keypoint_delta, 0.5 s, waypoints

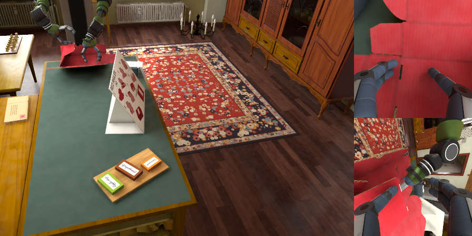R -680 790 1867, 92 38 9, 38 -93 4, 63, tips 0 -40 145, 12 41 147, -12 41 147. L -540 920 1805, 22 81 -54, -96 7 -27, 67, tips 0 40 145, 12 -39 147, -12 -48 146. Base. Camera 942, 4 61 79, 100 -6 0

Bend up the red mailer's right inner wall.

R460480488499503500502495500t500497500i500501500m500501500 L500514502506505507498503504t500499501i500500500m500507501 B500500500
